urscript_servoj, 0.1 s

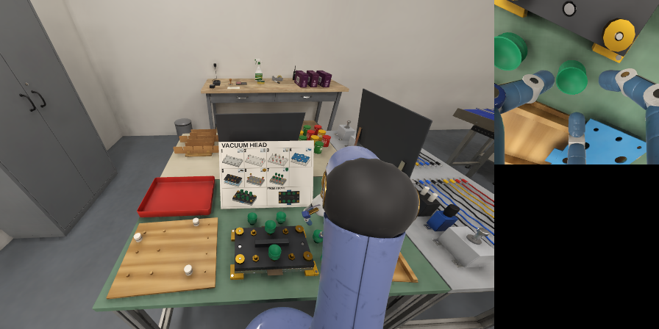R joints -8 15 -32 113 10 54 -24, 433 -133 89, 0 0 -100, 100 -9 0, 48, tips 0 -32 147, 28 16 147, -28 16 146. Torso joints 444. Base. Head -3 36. Camera 28 147 665, 81 -4 -58, -5 -100 0
servoj([-0.1439, 0.2674, -0.5601, 1.9744, 0.1745, 0.9425, -0.4121])
rq_move(168)
set_thumb([0.000, -0.032, 0.147])
set_index([0.028, 0.016, 0.147])
set_middle([-0.028, 0.016, 0.146])
set_torso([0.444])
set_base([0.000, 0.000, 0.0000])
set_head([-0.0501, 0.6237])

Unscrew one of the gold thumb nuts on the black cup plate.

servoj([-0.2581, 0.2786, -0.6772, 1.9734, 0.2205, 0.9578, 0.0165])
set_torso([0.445])
